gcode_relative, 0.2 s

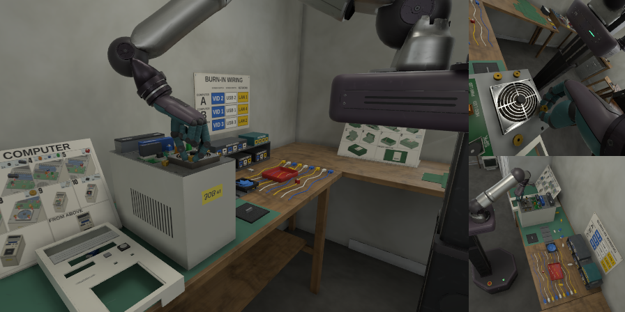R 410 254 273, 0 0 -100, -79 -61 0, 10, tips 15 34 125, 24 59 125, 6 59 126, -10 43 56, -22 41 51. Base. Camera -26 614 422, 63 -73 -26, -76 -65 0

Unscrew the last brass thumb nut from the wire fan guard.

G91 G1 X0.3 Y-0.6 Z1.6 A0.0 B-0.1 C-21.4 S19.2
M100 (thumb) 0.1 -4.9 0.2
M100 (index) -0.2 5.1 0.0
M100 (middle) 0.0 5.0 0.1
M100 (ring) 0.1 -0.7 1.6
M100 (little) -0.4 0.4 1.1
